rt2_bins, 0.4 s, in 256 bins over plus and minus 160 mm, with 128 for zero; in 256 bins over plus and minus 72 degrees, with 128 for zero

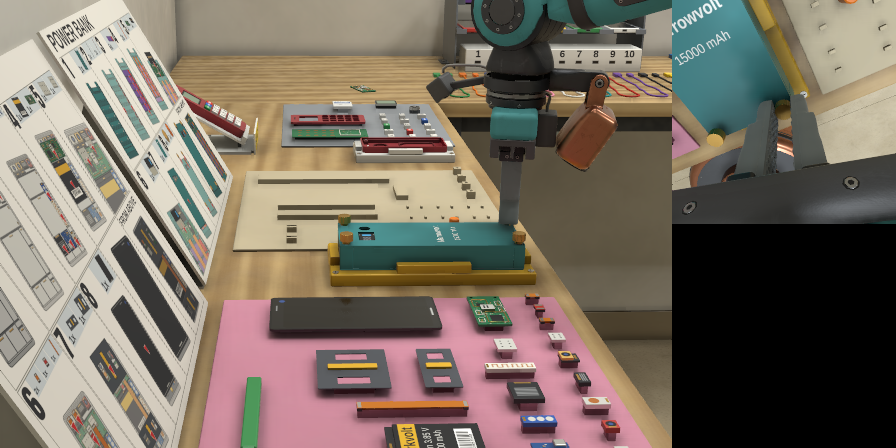R 617 -254 879, 0 0 -100, 1 -100 0, 12. Camera 606 818 1208, 18 -93 -31, -98 -19 1

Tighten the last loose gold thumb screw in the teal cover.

0 128 128 128 128 128 128 195
